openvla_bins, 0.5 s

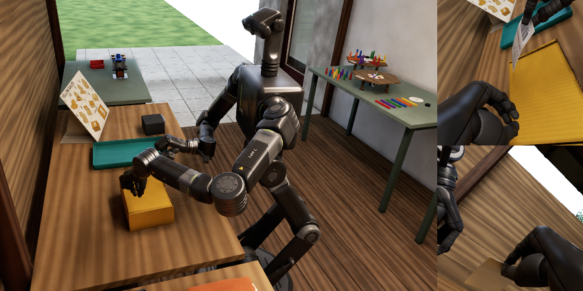R -254 37 1390, -86 50 -2, -41 -72 -56, 0, tips 15 42 125, 16 53 126, 6 44 66, -10 42 59, -22 41 53. L -291 174 1284, -5 87 48, 66 39 -64, 1, tips 16 -40 122, 23 -56 124, 6 -56 124, -10 -40 65, -21 -39 58. Base. Camera 1728, 5 -87 -48

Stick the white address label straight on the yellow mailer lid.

119 156 114 129 126 127 0 128 128 128 128 128 128 128 128 128 128 128 128 128 128 128 128 128 128 128 128 128 21 127 132 130 128 126 129 128 126 129 128 128 129 128 128 129 128 128 128
